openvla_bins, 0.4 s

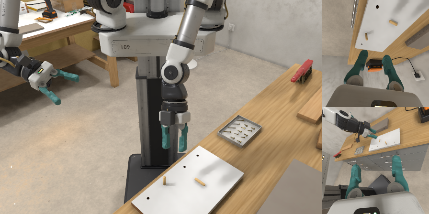R -263 -50 743, 88 48 -2, -42 75 -50, 72. L 36 102 718, 0 99 14, 83 8 -56, 34. Camera 652, -1 -80 -59

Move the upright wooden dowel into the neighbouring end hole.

128 128 128 128 128 128 255 116 163 142 147 75 137 120
